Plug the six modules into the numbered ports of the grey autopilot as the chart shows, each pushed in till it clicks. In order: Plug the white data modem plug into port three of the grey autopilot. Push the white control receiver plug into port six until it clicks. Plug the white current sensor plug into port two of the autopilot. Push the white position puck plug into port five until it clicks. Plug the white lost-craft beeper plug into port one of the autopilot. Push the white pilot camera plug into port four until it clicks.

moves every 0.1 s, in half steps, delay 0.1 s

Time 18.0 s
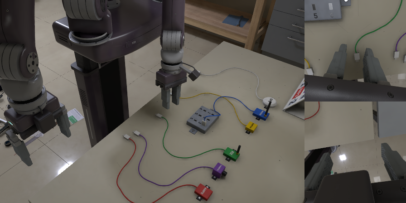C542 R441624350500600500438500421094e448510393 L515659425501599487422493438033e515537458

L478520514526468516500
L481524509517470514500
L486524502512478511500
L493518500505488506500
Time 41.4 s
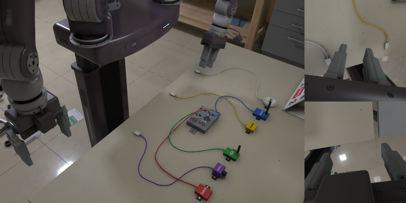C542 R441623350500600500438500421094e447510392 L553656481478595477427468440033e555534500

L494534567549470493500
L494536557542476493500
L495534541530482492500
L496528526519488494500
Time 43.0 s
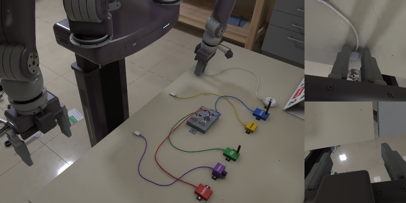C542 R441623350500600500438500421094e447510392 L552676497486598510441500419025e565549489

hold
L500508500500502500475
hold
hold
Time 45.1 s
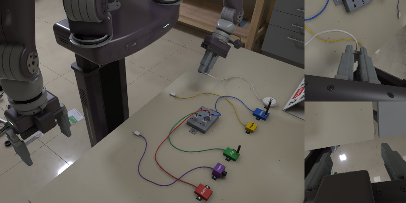C542 R441623350500600500438500421094e447510392 L548651460456576452417445488013e556539496

L493494428437532494500
L491500430437530492500
L492504433438526490500
L490506431437524489500
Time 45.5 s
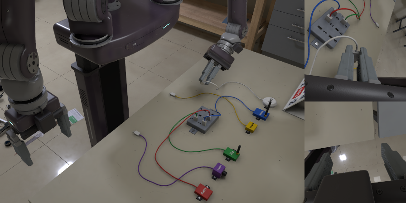C542 R441623350500600500438500421094e447510392 L546650445445553436418453532013e559552492

L491512434436520486500
L492518440438514483500
L492526450447510484500
L492532460458506487500
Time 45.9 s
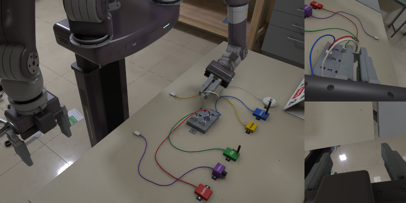C542 R441623350500600500438500421094e447510392 L544654431439528426421483559013e561570486

L494536474470502491500
L496534485481500492500
L499526494491500496500
L500518500
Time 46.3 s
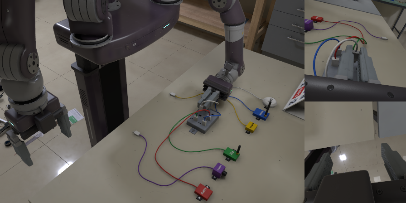C542 R441623350500600500438500421094e447510392 L543661425438517423422499563013e561585483

hold
L500502503
hold
hold
L499500502
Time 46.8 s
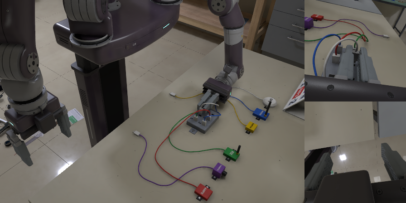C542 R441623350500600500438500421094e447510392 L543663425438517423422500563013e561589483

L499504502
L500506503
L499506504
L498506503
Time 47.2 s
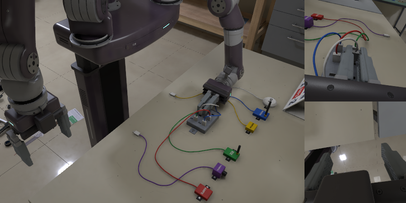C542 R441623350500600500438500421094e447510392 L543664425438517423422500563013e561590483

L499506502
L500508503
L500510503
L500512503501500498500
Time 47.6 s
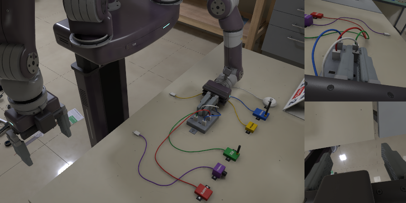C542 R441623350500600500438500421094e447510392 L543666425438516423422500563013e561591483

L499516502
hold
hold
hold
L500508503
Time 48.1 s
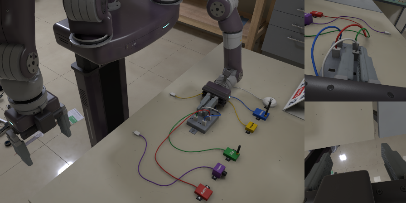C542 R441623350500600500438500421094e447510392 L543667425438517423422500563013e561593483

L500512503
hold
hold
L499508502
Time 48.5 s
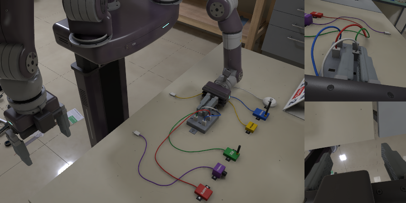C542 R441623350500600500438500421094e447510392 L543667425438516423422501563013e561594483

L499504502
L500502503
hold
hold
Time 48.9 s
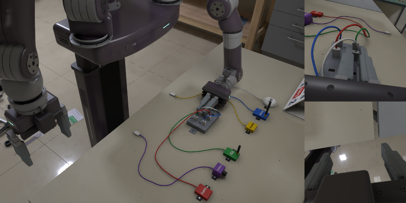C542 R441623350500600500438500421094e447510392 L543667425438517423422500563013e561593483

L500500503
L500496503
hold
hold
L500496503
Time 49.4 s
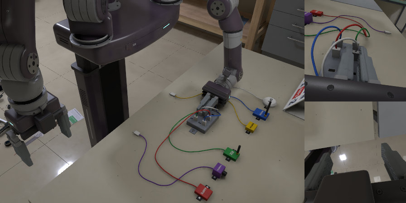C542 R441623350500600500438500421094e447510392 L543667425438518423422500563013e561592483

hold
hold
L500496503497500500510
L500496503497500500505
hold
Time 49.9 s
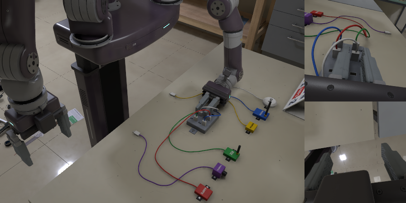C542 R441623350500600500438500421094e447510392 L543667425438517423422500563023e561592483

hold
L504498508
L513494519
L523492534
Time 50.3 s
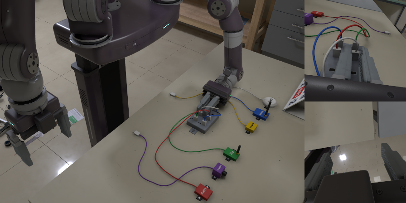C542 R441623350500600500438500421094e447510392 L544667426438517423422500563018e561592483

L533490546
L535480547502502501500
L526466539504502501500
L513452527510500503500
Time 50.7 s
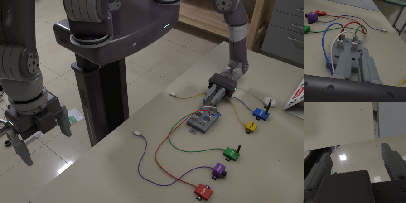C542 R441623350500600500438500421094e447510392 L551663435438518423422499563018e565590489

L499442514520500507500
L487442508531500512515
L480450508540498516500
L476462512550494519500
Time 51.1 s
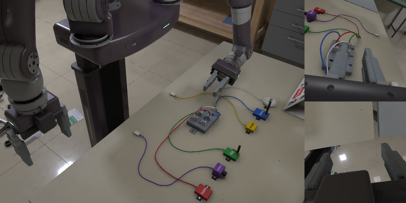C542 R441623350500600500438500421094e447510392 L550652438438527427422483560033e565574491

L475470514558488519500
L471478516560484516500
L470486518559484513500
L470494518560482509500
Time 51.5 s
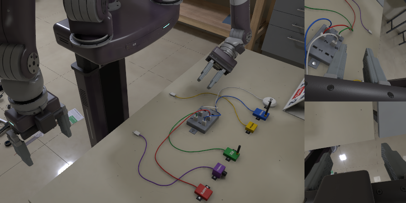C542 R441623350500600500438500421094e447510392 L545647440440549437421452538033e560556490

L472502519563478506500
L470510521559476503500
L471516523557476499500
L470520525558474495500
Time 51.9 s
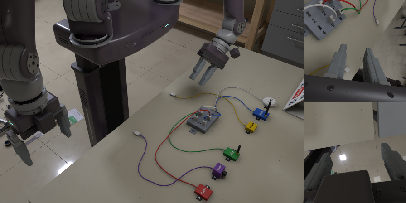C542 R441623350500600500438500421094e447510392 L538648444447572454420440499033e552543486

L471522523557472492500
L470526525556470491500
L470528528554470487500
L469530529550468482500
